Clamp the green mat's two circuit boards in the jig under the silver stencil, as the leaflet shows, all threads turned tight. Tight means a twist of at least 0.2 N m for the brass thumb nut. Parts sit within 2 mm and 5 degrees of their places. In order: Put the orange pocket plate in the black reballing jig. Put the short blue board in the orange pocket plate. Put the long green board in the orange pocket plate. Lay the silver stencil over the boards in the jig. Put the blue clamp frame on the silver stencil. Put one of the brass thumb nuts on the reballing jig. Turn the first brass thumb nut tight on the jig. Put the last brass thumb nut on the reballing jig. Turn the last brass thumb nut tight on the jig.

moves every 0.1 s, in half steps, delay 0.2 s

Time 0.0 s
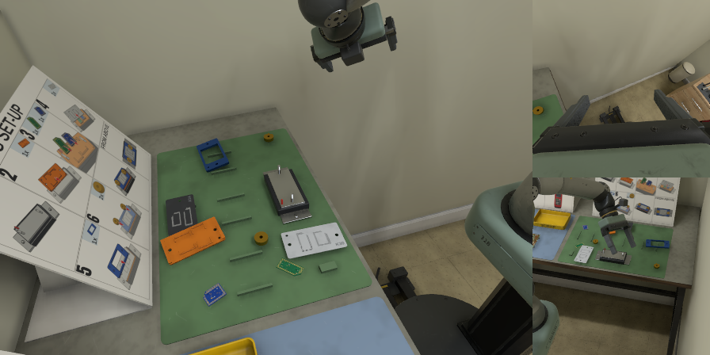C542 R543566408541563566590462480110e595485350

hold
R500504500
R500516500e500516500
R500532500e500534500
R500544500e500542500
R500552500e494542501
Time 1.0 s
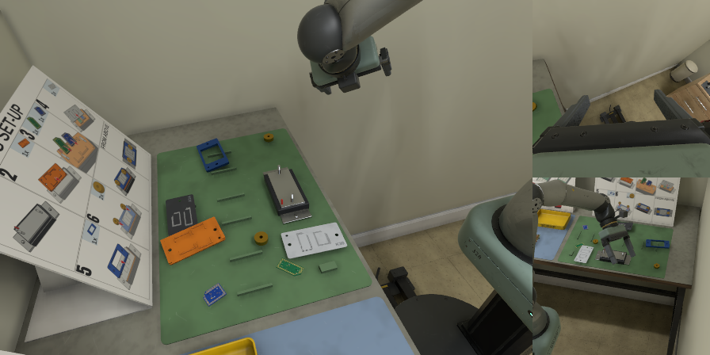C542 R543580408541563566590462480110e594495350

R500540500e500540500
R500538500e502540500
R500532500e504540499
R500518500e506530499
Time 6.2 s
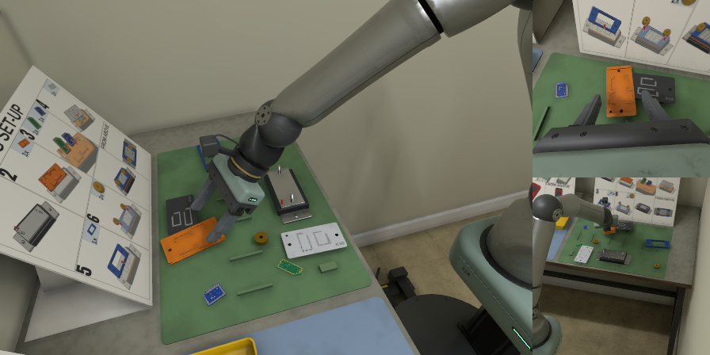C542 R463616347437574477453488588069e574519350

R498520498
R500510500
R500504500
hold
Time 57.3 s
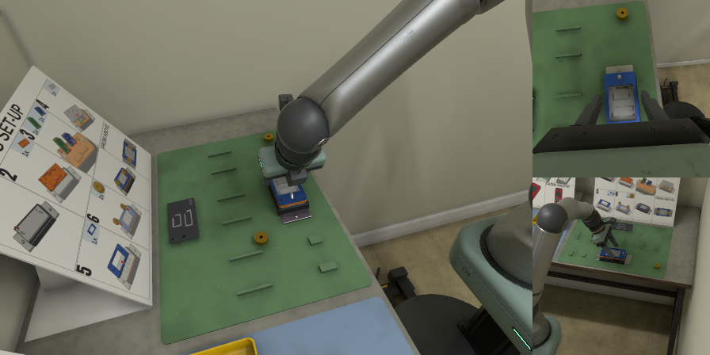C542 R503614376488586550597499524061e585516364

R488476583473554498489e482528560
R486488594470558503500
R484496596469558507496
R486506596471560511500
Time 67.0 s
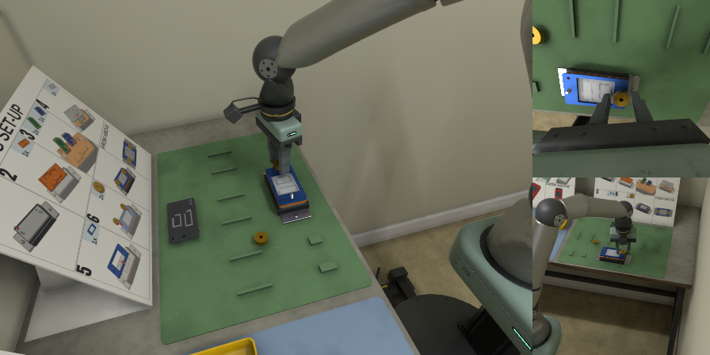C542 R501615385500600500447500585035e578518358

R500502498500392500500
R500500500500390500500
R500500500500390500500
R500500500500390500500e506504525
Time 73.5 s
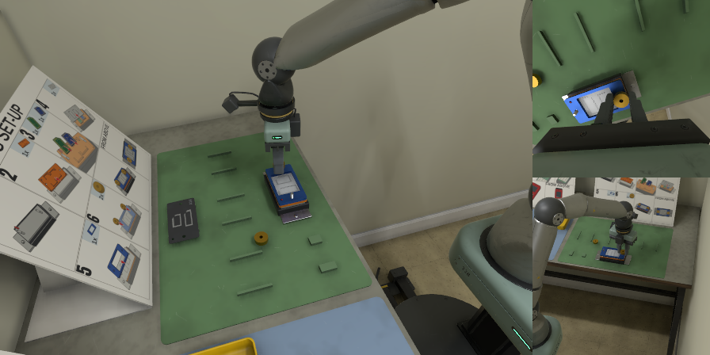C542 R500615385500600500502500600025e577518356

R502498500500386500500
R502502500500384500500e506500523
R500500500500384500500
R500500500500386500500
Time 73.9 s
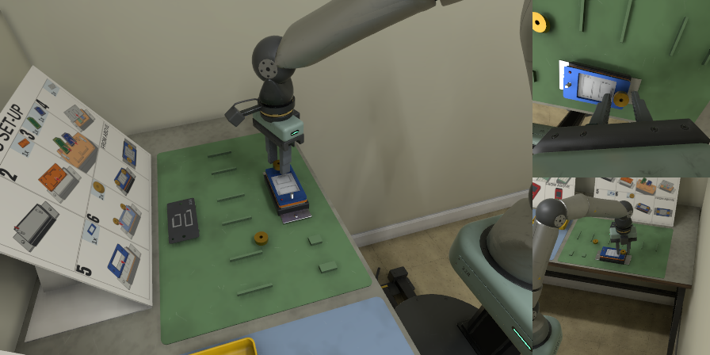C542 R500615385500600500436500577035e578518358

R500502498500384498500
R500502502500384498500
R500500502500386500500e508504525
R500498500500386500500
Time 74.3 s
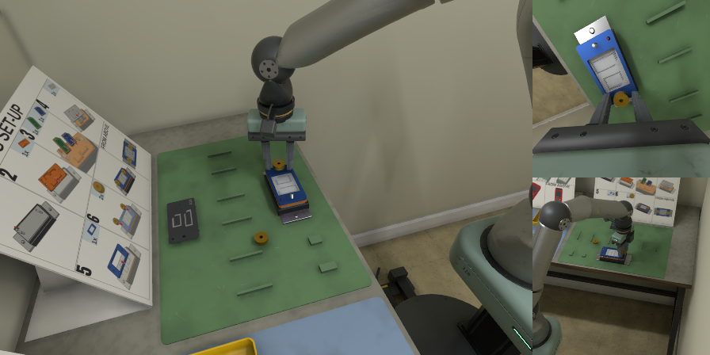C542 R500615385500600500400500497035e579518363

R500500500500384500500
R500500498500384500500
R500500500500386500500
R500500500500386500500e507506529
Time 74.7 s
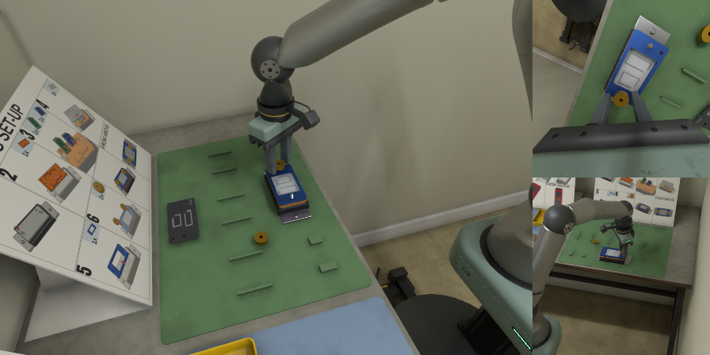C542 R500615385500600500440500420035e581519368

R500500500500384500500
R500500502500384500500
R500500500500384500500
R500500500500384500500e508512533
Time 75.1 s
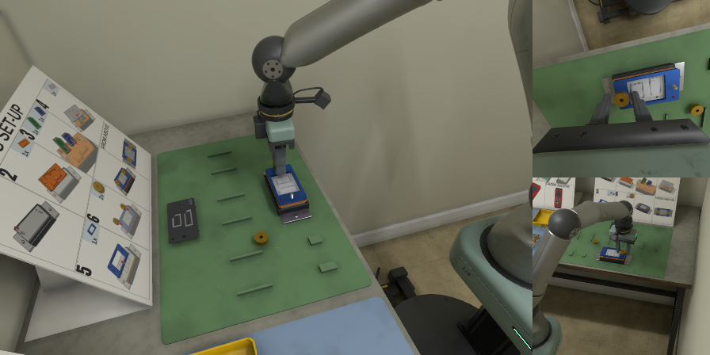C542 R500615385500600500524500403035e583520373

R500500500500386500500
R500500500500386500500
R500500500500384500500
R500502500500384500500e507518539
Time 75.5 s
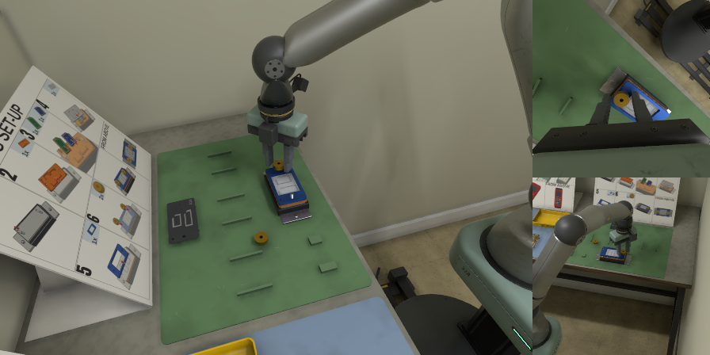C542 R500615385500600500591500458035e584522380

R500502500500384500500
R500500500500386500500
R500500498500386500500e505526544
R500500500500392500500
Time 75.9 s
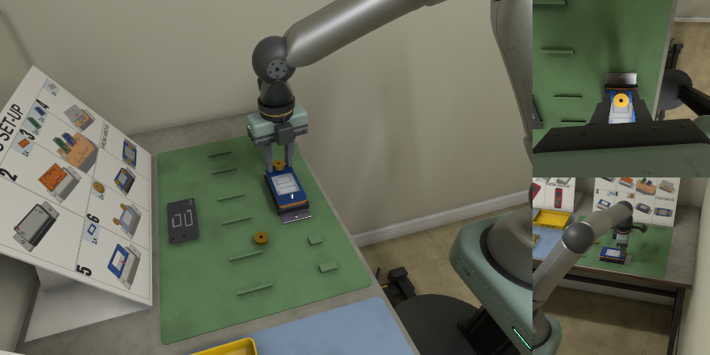C542 R500615385500600500589500545035e586526388

R500500502500434500500
R500500500
R500500498500498500500
hold
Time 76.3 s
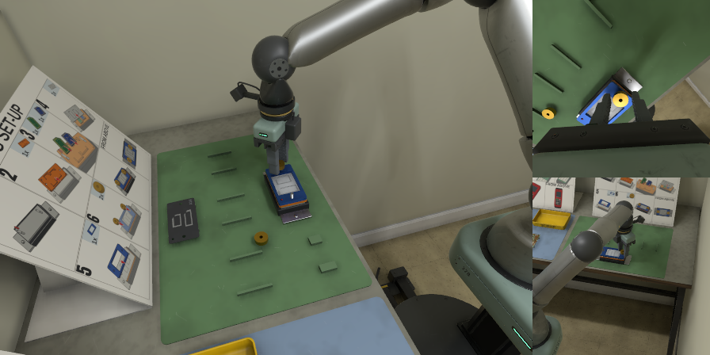C542 R500615385500600500546500589035e587531396

R500500500500508500479
R500500500500550500500
R500500500500594500500
R500500500500612500500
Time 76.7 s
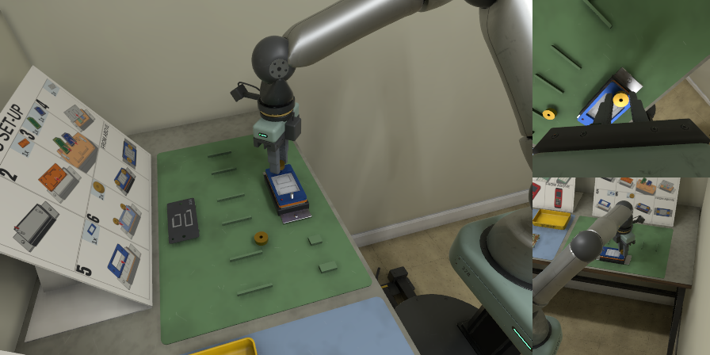C542 R500615385500600500552500585025e587531396

R500500500500616500500e496478462
R500500500500616500500
R500500500500614500500
R500500500502614500500
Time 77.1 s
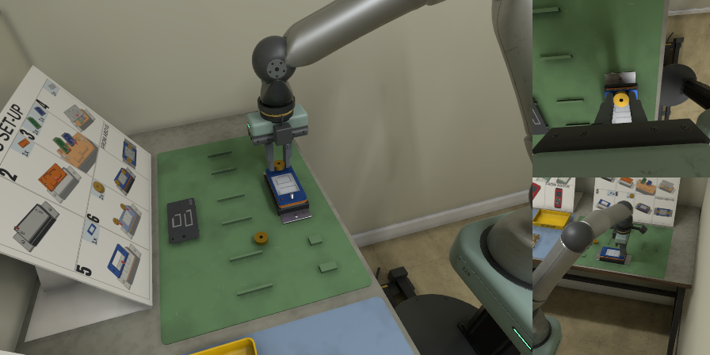C542 R500615385500600500599500516025e586525387

R500500500502616500500
R500500500500616500500e493492473
R500500500500616500500
R500500500500616500500
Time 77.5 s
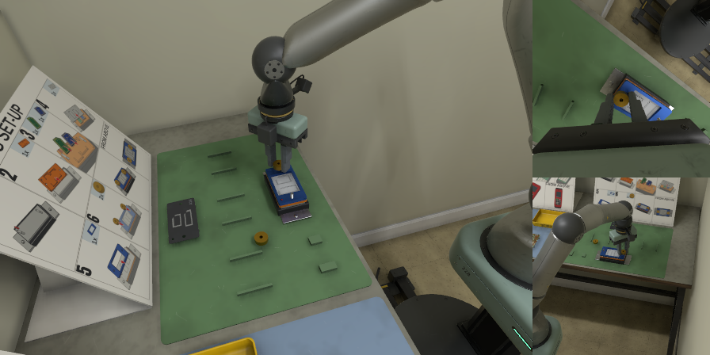C542 R500615385500600500574500433025e584521378

R500500500500614500500
R500500500500614500500
R500500500500616500500e493496481
R500500500500616500500
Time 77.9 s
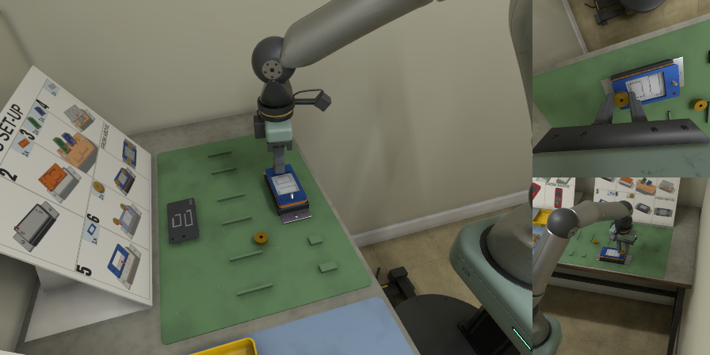C542 R500615385500600500494500400025e582520372

R500500500500616500500
R500500500500616500500
R500500500500616500500
R500500500500616500500
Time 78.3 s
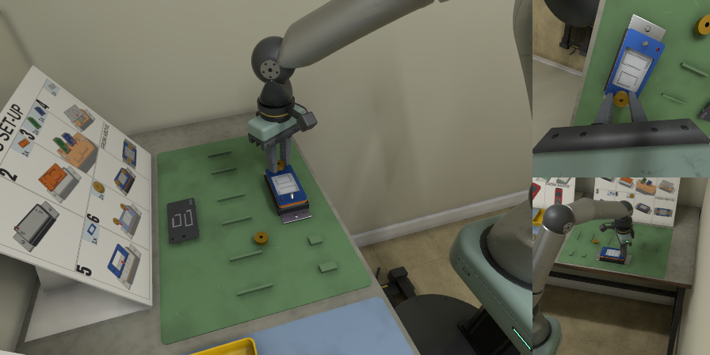C542 R500615385500600500418500443025e581519367

R500500500500614500500e496498487
R500500500500614500500
R500500500500616500500
R500498500500616500500
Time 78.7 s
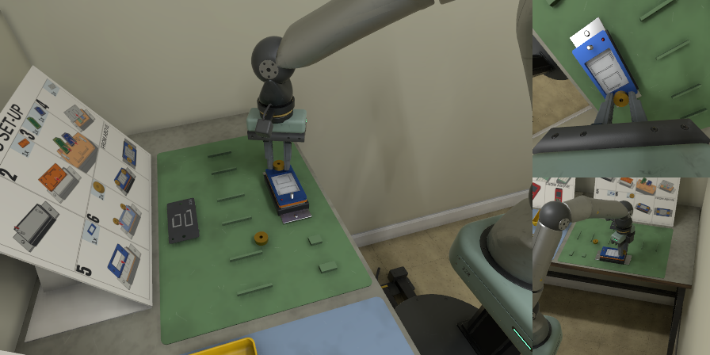C542 R500615385500600500404500528025e579518363

R500498500500616500500
R500498500500614500500
R500498500500606500500e496500489
R500498500500566500500
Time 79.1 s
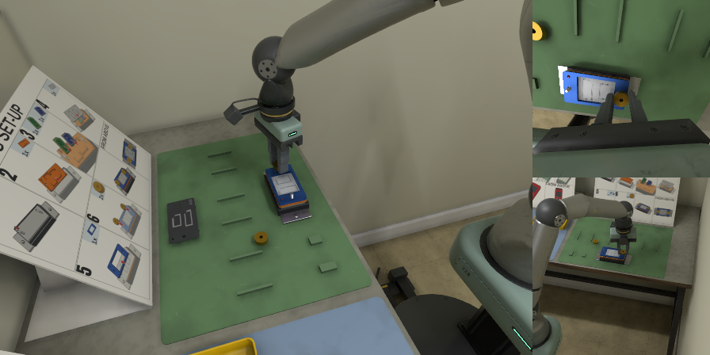C542 R500615385500600500462500593025e578518358

R500498500500522500500
hold
hold
R500498500500452500510
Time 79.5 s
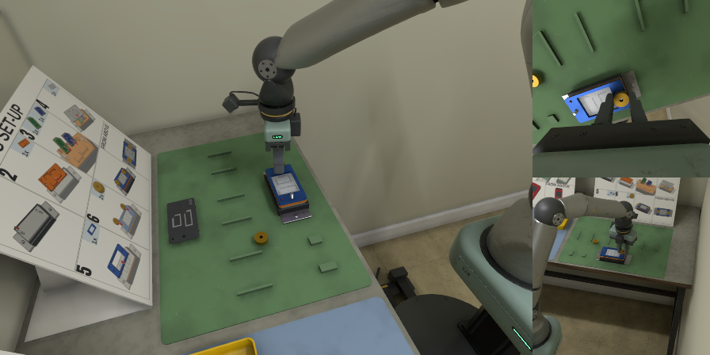C542 R500615385500600500502500600025e577518356

R500498500500402500500
R500500500500388500500
R500502500500388500500
R500502500500388500500e506502523
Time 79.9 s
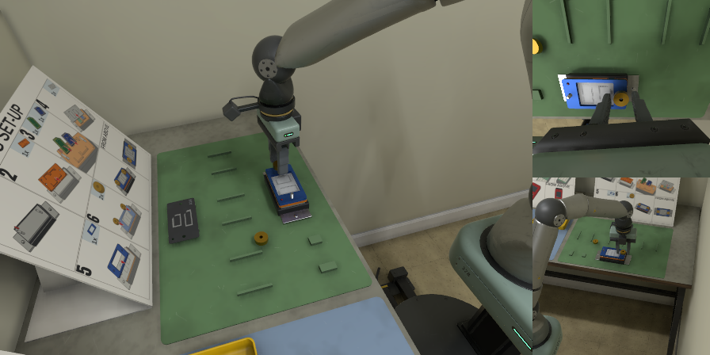C542 R500615385500600500455500589035e578518358

R500500500500388500500
R500500500500388500500
R500500500500388500500
R500500500500386500500
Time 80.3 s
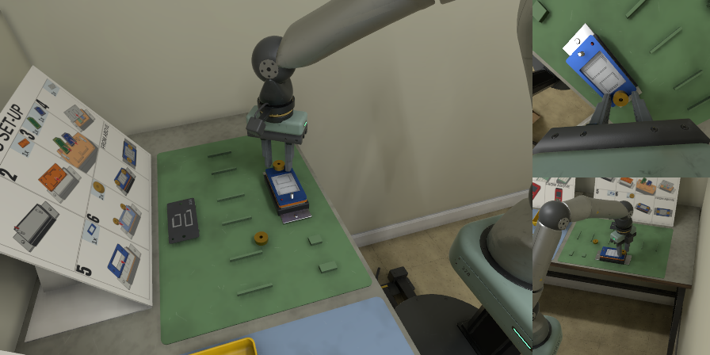C542 R500615385500600500403500524035e579518362

R500500500500386500500e506504523
R500500500500388500500
R500500502500388500500
R500500500500388500500
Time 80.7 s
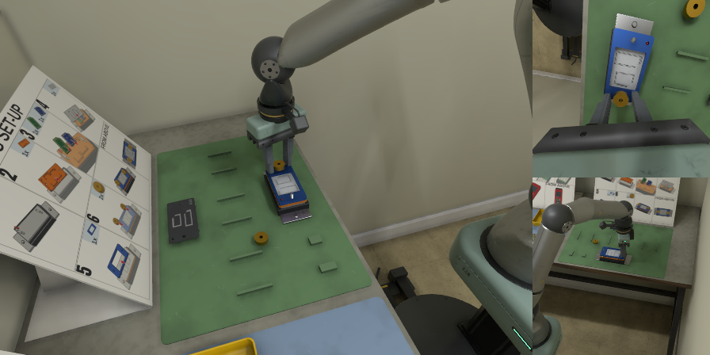C542 R500615385500600500420500440035e580519366

R500502500500388500500e507506527
R500502500500388500500
R500500500500388500500
R500500498500388500500
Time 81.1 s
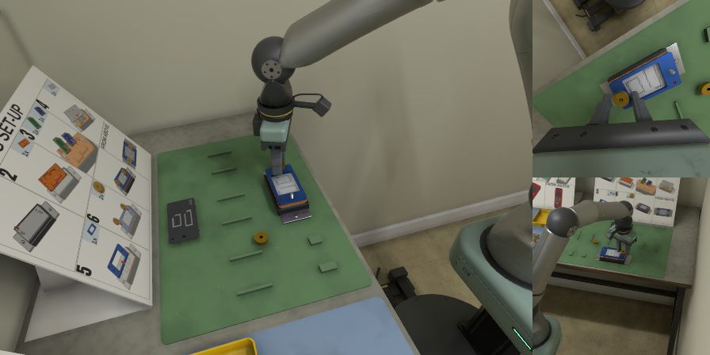C542 R500615385500600500494500400035e582520371

R500500500500388500500e507510531
R500500500500388500500
R500500502500388500500
R500502500500386500500
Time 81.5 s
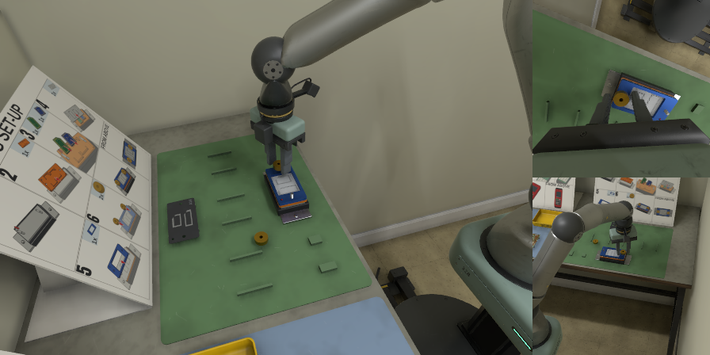C542 R500615385500600500572500431035e583521377

R500500500500388500500e508516537
R500500500500388500500
R500500500500396500500
R500500500500436500500
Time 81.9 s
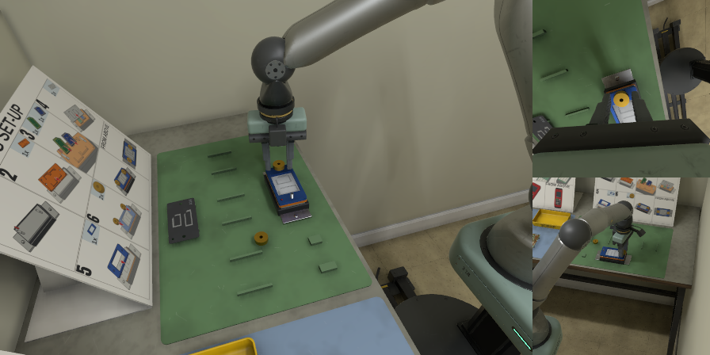C542 R500615385500600500599500512035e585524385

hold
R500500500500498500500
hold
R500500500500508500479
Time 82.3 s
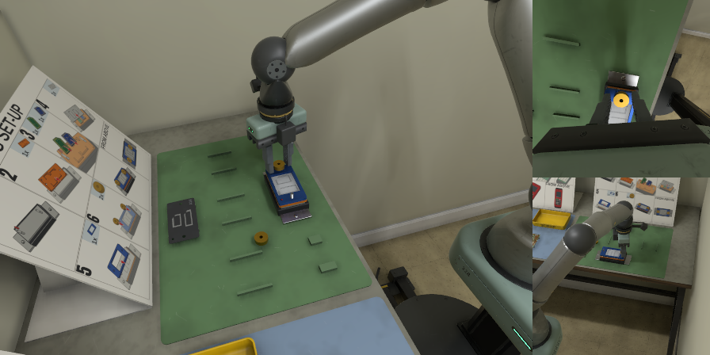C542 R500615385500600500587500549035e586527389

R500500500500550500500
R500500500500592502500e497484472
R500500500500610502500
R500500500500612500500
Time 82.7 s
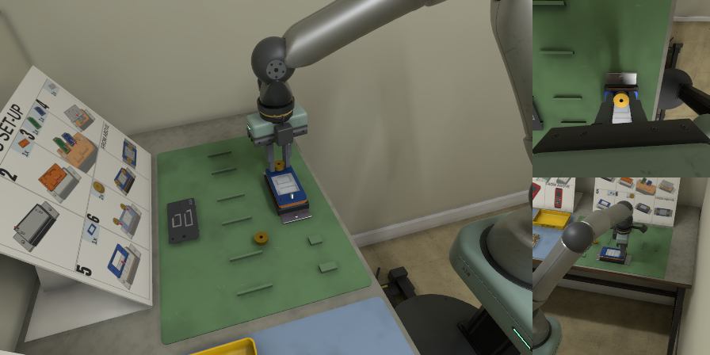C542 R500615385500600500597500525024e585526387

R500500498500612500500
R500500498500612500500
R500500500500612500500e494492475
R500500500500612500500
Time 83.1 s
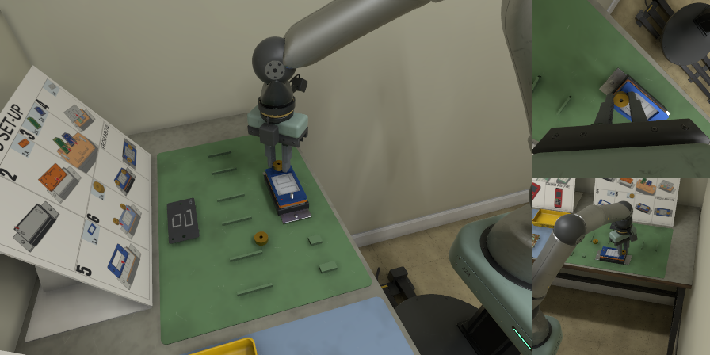C542 R500615385500600500581500442024e584522379

R498500500500612500500
R498500500500612500500
R498500500500612500500
R498500500500614500500
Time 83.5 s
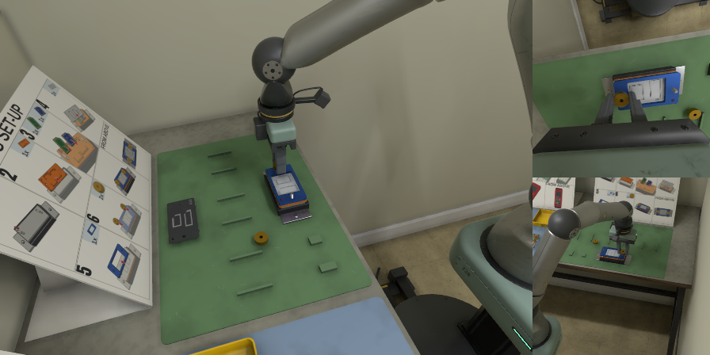C542 R501615385500600500508500400024e582520373

R498500500500612500500e495496483
R498500500500612500500
R498500500500612500500
R498500500500612500500
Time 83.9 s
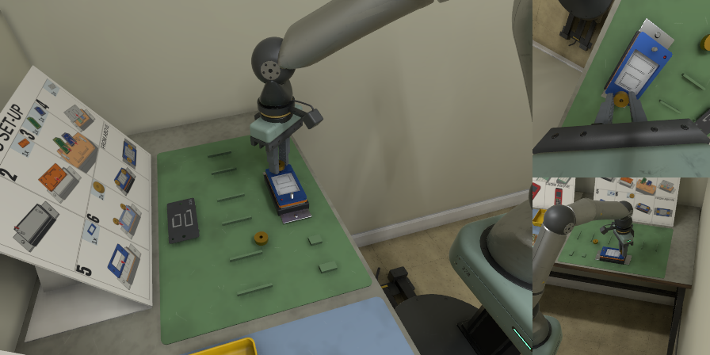C542 R500615385500600500429500430024e581519368

R500500502500612500500
R500500502500614500500e498498486
R500500502502614500500
R500500502502612500500
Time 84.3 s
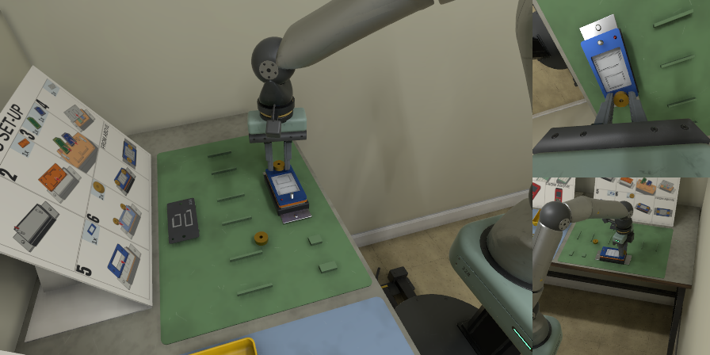C542 R500615384500600499400500510024e579518363

R500500502500612500500
R500500500500612500500
R500498500500614500500
R500498500500604500500e496500489
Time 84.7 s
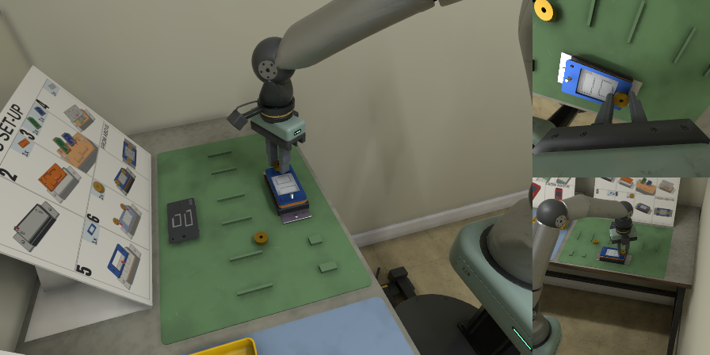C542 R500615385500600499443500582024e578518359

R500498500500562500500
R500498500500522500500
hold
hold
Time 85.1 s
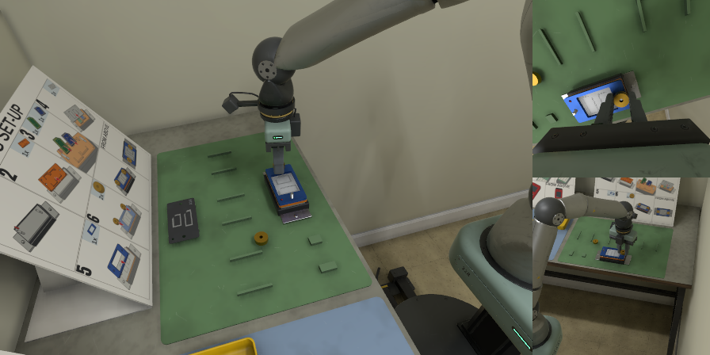C542 R500615385499600500501500600024e577518356

R500498500500450500511
R500498500500402500500
R502500500500388500500
R502502500500388500500
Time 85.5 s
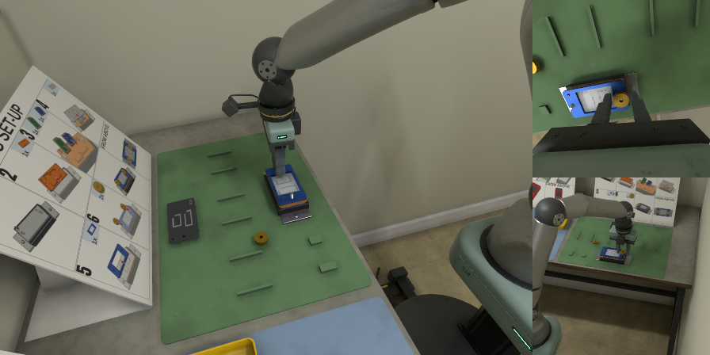C542 R500615385499600500475500597035e577518357

R500500500500388500500e506502523
R500500500500388500500
R500500502500388500500
R500500500500388500500
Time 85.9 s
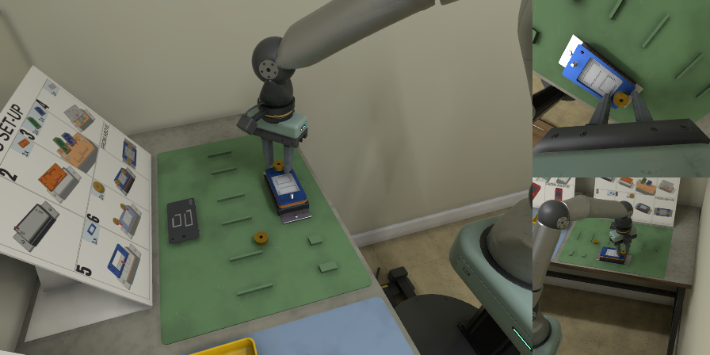C542 R500615385500600500410500544035e579518361

R500500500500388500500
R500500500500386500500e506504523
R500500498500388500500
R500500500500388500500
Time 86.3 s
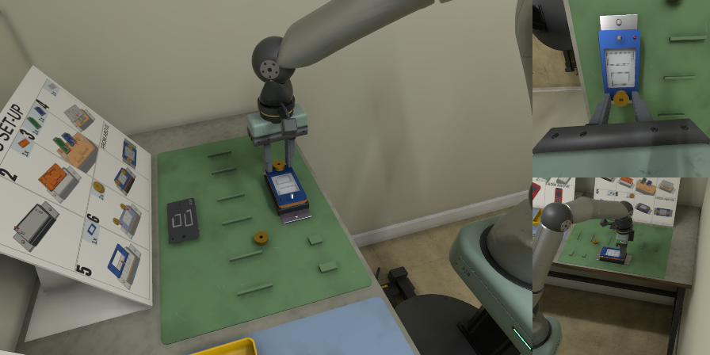C542 R500615385500600500409500459035e580518365

R500500500500388500500
R500500502500388500500e507506527
R500500500500388500500
R500500500500388500500
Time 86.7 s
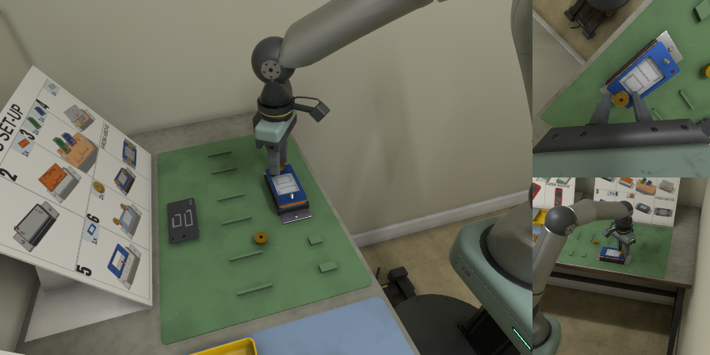C542 R500615385500600500473500404035e581519369

R500500500500388500500
R500500500500388500500e507510531
R500500500500386500500
R500500500500388500500
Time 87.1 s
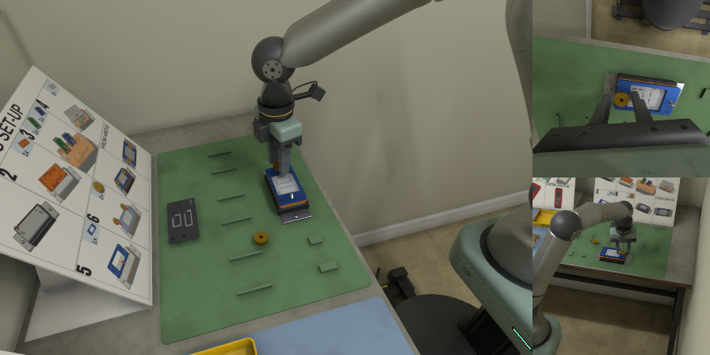C542 R500615385500600500556500417035e583521375

R500502500500388500500
R500500500500388500500e508516537
R500500500500388500500
R500500500500396500500
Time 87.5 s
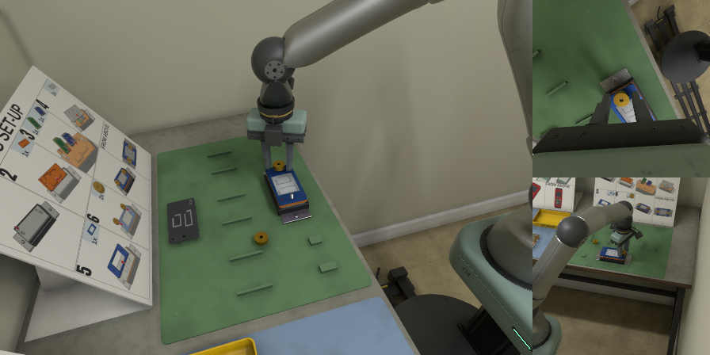C542 R500615385500600500599500490035e584523382

R500500500500436500500
R500500500500478500500
hold
hold
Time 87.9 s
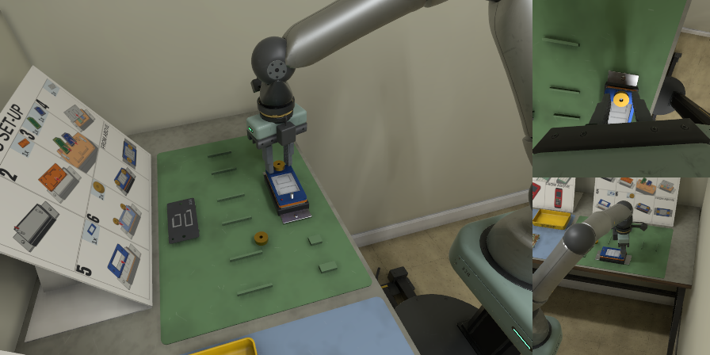C542 R500615385500600500587500549035e586527389

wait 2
R500502500
hold
R500502500
hold
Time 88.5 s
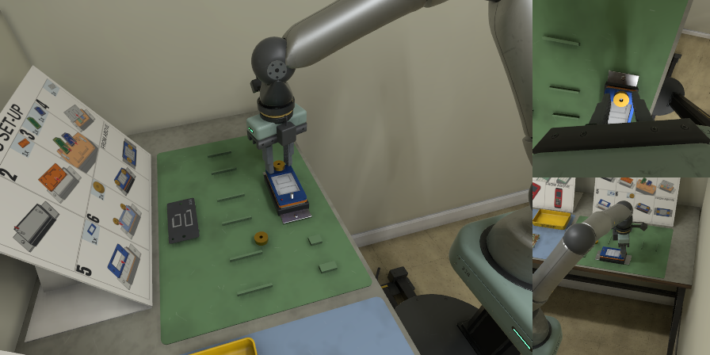C542 R500615385500600500587500549035e586527389

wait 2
R500500500500550500479
R500500500500598500500
R500498500500612502500e497482468
R500498500500614500500
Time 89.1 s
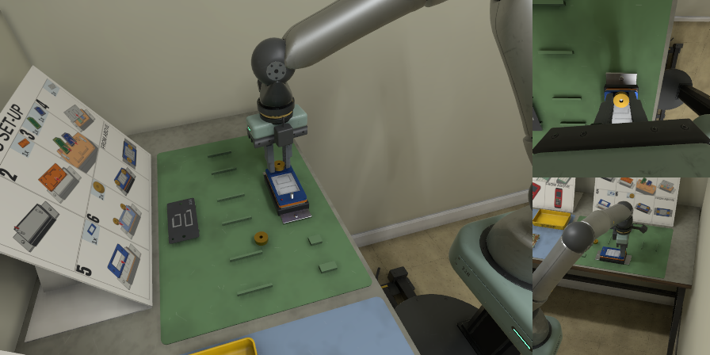C542 R500616385500600500597500524025e585526387

R500498500500614500500
R500498500500612500500
R500498500500612500500
R500498500502614500500
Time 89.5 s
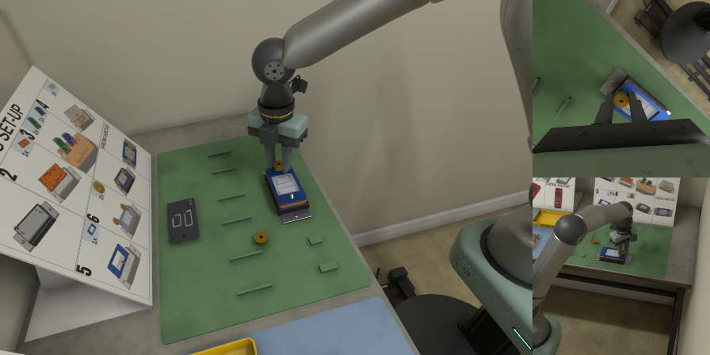C542 R500616385500600500581500441025e584522380

R500498500502614500500e494494477
R500498500500614500500
R500498500500614500500
R498498500500612500500
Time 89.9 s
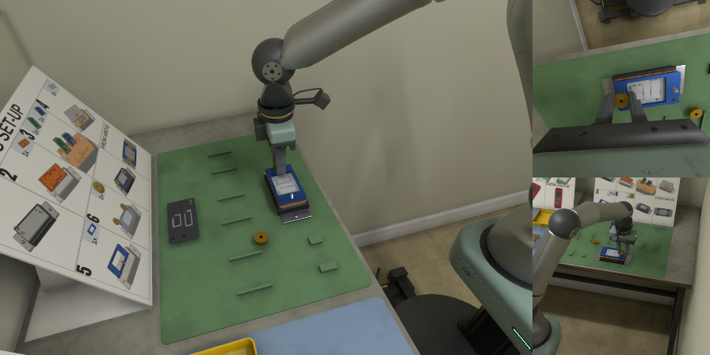C542 R501616385500600500506500400025e582520373

R498498500500612500500
R498498500500614500500
R500498500502614500500e497496482
R500498502502614500500
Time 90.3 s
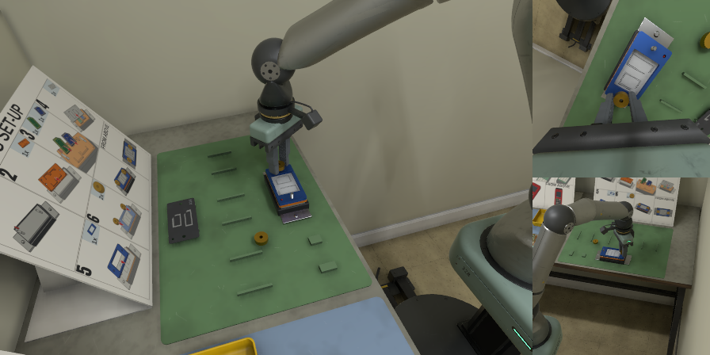C542 R500616385500600499427500432025e581519368

R500498502500616500500
R500498500500614500500
R500498500500614500500
R500500500500616500500
